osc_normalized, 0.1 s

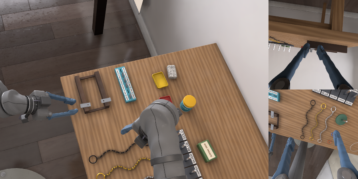R 497 -272 236, 0 0 -100, 0 -100 0, 124. L 476 30 38, 73 -44 -53, 51 86 0, 24. Camera 177 -327 1211, 41 19 -89, 69 -71 16

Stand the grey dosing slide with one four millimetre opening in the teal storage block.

[0.000, 0.000, 0.000, 0.000, 0.000, 0.000, -1.00, 0.024, -0.015, -0.018, 0.000, 0.000, 0.000, 0.62]
